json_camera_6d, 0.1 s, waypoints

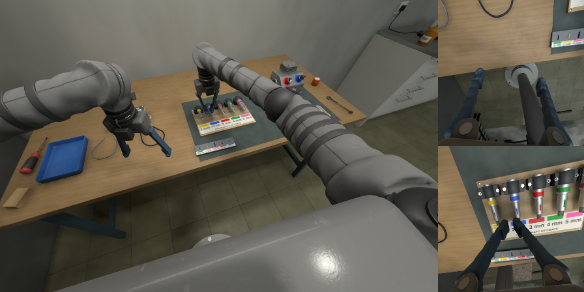R -50 -176 773, 0 59 81, 95 -26 19, 10. L -239 20 526, 0 59 80, 100 -1 1, 124. Camera 596, 0 -60 -80
{"right": {"position": [-0.050, -0.176, 0.773], "rotation": [-0.322, -0.763, 0.560, 0.947, -0.262, 0.188], "gripper": 0.010}, "left": {"position": [-0.239, 0.020, 0.526], "rotation": [-0.011, -0.804, 0.595, 1.000, -0.010, 0.006], "gripper": 0.124}}

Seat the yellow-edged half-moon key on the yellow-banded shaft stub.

{"right": {"position": [-0.041, -0.127, 0.729], "rotation": [-0.324, -0.762, 0.561, 0.946, -0.264, 0.188], "gripper": 0.010}, "left": {"position": [-0.239, 0.019, 0.527], "rotation": [-0.011, -0.804, 0.595, 1.000, -0.009, 0.007], "gripper": 0.124}}
